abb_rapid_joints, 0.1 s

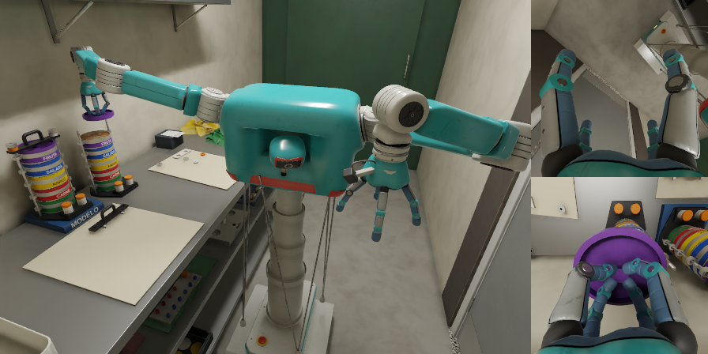R joints 99 80 95 63 -108 -95 -78, 25 -800 337, 0 0 -100, 69 -72 0, 14, tips 0 -13 121, 14 0 122, 0 14 122, -13 0 122. L joints 80 69 -48 110 -75 108 -28, 408 278 340, 0 0 -100, 0 -100 0, 126, tips 0 73 123, 73 0 123, 0 -73 123, -73 0 123. Torso joints 478. Base. Camera 959 226 696, -83 -28 -47, -32 95 0
T_ROB_R: MoveAbsJ [98.6,79.7,95.1,63.3,-108.4,-95.4,-78.1], vmax, fine, tool0;
T_ROB_R: g_MoveTo 14.1;
T_ROB_R: Set_thumb [0.0,-13.1,121.5];
T_ROB_R: Set_index [14.5,0.0,121.7];
T_ROB_R: Set_middle [0.0,14.4,121.9];
T_ROB_R: Set_ring [-13.2,0.0,121.7];
T_ROB_L: MoveAbsJ [79.5,68.9,-48.4,110.4,-75.4,108.1,-28.1], vmax, fine, tool0;
T_ROB_L: g_MoveTo 126.1;
T_ROB_L: Set_thumb [0.0,72.7,123.1];
T_ROB_L: Set_index [72.8,0.0,123.1];
T_ROB_L: Set_middle [0.0,-72.8,123.1];
T_ROB_L: Set_ring [-72.8,0.0,123.1];
Set_torso [477.8];
Set_base [0.0,0.0,0.0];

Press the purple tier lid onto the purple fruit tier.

T_ROB_R: MoveAbsJ [96.6,80.4,99.3,58.1,-108.2,-94.1,-73.1], vmax, fine, tool0;
T_ROB_R: g_MoveTo 0.0;
T_ROB_R: Set_thumb [0.0,14.8,98.7];
T_ROB_R: Set_index [-24.4,0.0,84.9];
T_ROB_R: Set_middle [0.0,-24.7,84.9];
T_ROB_R: Set_ring [24.7,0.0,85.8];
Set_base [0.1,0.0,0.0];
